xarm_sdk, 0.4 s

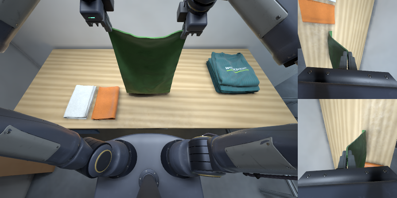R 446 -127 1258, 44 0 -90, -90 0 -44, 3. L 445 139 1284, 43 0 -90, 90 0 43, 3. Base. Head 0 60. Camera 38 0 1496, 50 0 -87, 0 -100 0
right.set_servo_cartesian([446.2, -126.7, 1257.5, -153.8, -0.1, -90.1])
right.set_gripper_position(24)
left.set_servo_cartesian([444.7, 139.4, 1284.3, 154.2, 0.0, 90.1])
left.set_gripper_position(20)
base.move(0.0, 0.0, 0.0)
head.move(0.0, 60.2)

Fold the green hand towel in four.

right.set_servo_cartesian([439.4, -127.4, 1260.8, -153.9, -0.1, -90.1])
right.set_gripper_position(0)
left.set_servo_cartesian([433.7, 138.8, 1293.9, 154.3, 0.0, 90.1])
left.set_gripper_position(0)
base.move(-0.1, 0.0, 0.0)
